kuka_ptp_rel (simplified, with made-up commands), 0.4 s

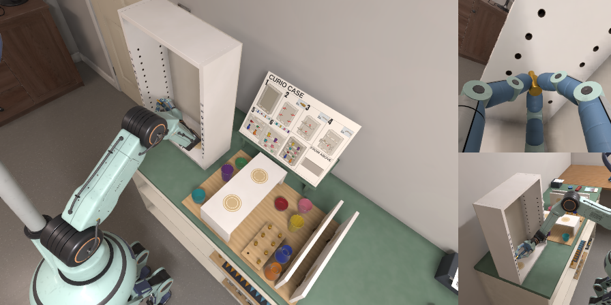R joints -10 49 93 109 79 -63, 555 337 166, 21 98 1, 98 -21 0, 7, tips 0 -12 146, 10 6 146, -10 6 146. Torso joints 264. Base. Camera 57 -450 1071, 46 34 -82, 67 -74 7

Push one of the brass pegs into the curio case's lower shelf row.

PTP_REL {A1 -0.33, A2 7.10, A3 -18.01, A4 -2.26, A5 -3.59, A6 10.59}
GRIP(21.7)
